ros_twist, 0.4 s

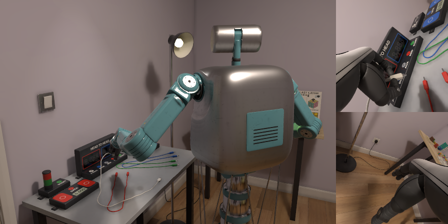R 367 -360 -12, 0 0 -100, 100 0 0, 96, tips 15 -12 123, 21 106 124, 4 106 125. L 373 489 116, 28 19 -94, -96 -2 -29, 2, tips 18 -34 107, 19 -56 109, 7 -46 62. Base. Camera -921 712 657, 90 -37 -23, -38 -92 -1

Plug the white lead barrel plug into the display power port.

right_twist: {linear: {x: 0.000, y: 0.000, z: 0.000}, angular: {x: 0.00, y: 0.00, z: 0.00}}
right_gripper: {position: 0.096}
right_thumb: {thumb_x: 0.000, thumb_y: 0.000, thumb_z: 0.000}
right_index: {index_x: 0.000, index_y: 0.000, index_z: 0.000}
right_middle: {middle_x: 0.000, middle_y: 0.000, middle_z: 0.000}
left_twist: {linear: {x: 0.073, y: 0.117, z: 0.006}, angular: {x: 0.59, y: 0.06, z: -0.40}}
left_gripper: {position: 0.000}
left_thumb: {thumb_x: 0.000, thumb_y: 0.000, thumb_z: 0.000}
left_index: {index_x: 0.000, index_y: 0.000, index_z: 0.000}
left_middle: {middle_x: 0.000, middle_y: 0.000, middle_z: 0.000}
cmd_vel: {linear: {x: 0.000, y: 0.000}, angular: {z: 0.000}}
